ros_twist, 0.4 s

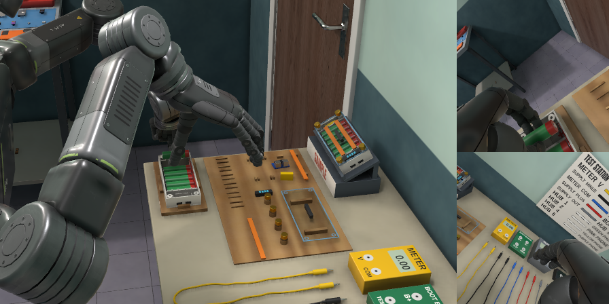R 435 -229 358, 0 0 -100, 100 0 0, 96, tips 15 -12 123, 21 106 124, 4 106 125, -13 107 122, -28 104 102. L 429 285 54, 1 0 -100, -2 -100 0, 13, tips 15 -34 124, 24 -62 125, 6 -62 125, -10 -43 56, -22 -42 51. Base. Camera 300 -1028 856, 16 84 -52, 98 -19 0

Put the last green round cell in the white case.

right_twist: {linear: {x: 0.000, y: 0.000, z: 0.000}, angular: {x: 0.00, y: 0.00, z: 0.00}}
right_gripper: {position: 0.096}
right_thumb: {thumb_x: 0.000, thumb_y: 0.000, thumb_z: 0.000}
right_index: {index_x: 0.000, index_y: 0.000, index_z: 0.000}
right_middle: {middle_x: 0.000, middle_y: 0.000, middle_z: 0.000}
right_ring: {ring_x: 0.000, ring_y: 0.000, ring_z: 0.000}
right_little: {little_x: 0.000, little_y: 0.000, little_z: 0.000}
left_twist: {linear: {x: -0.001, y: 0.002, z: -0.001}, angular: {x: 0.01, y: 0.00, z: 0.02}}
left_gripper: {position: 0.000}
left_thumb: {thumb_x: 0.000, thumb_y: 0.005, thumb_z: 0.002}
left_index: {index_x: 0.000, index_y: -0.002, index_z: 0.001}
left_middle: {middle_x: 0.000, middle_y: 0.000, middle_z: 0.000}
left_ring: {ring_x: 0.000, ring_y: 0.000, ring_z: 0.000}
left_little: {little_x: 0.000, little_y: 0.000, little_z: 0.000}
cmd_vel: {linear: {x: 0.000, y: 0.000}, angular: {z: 0.000}}
